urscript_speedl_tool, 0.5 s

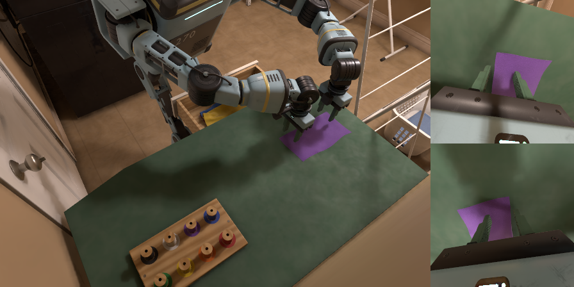R 279 813 627, 1 100 -2, -54 2 84, 49. L 428 813 725, 1 100 -2, 53 -2 -85, 49. Base. Camera 1645, 0 81 58, 100 0 0

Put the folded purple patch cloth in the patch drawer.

speedl(in_tool([0.001, 0.002, 0.037, 0.00, 0.00, 0.00]), a=5) # right
rq_move(142) # right
speedl(in_tool([0.000, -0.003, 0.038, 0.00, 0.00, 0.00]), a=5) # left
rq_move(142) # left
set_base([0.000, 0.000, 0.000])
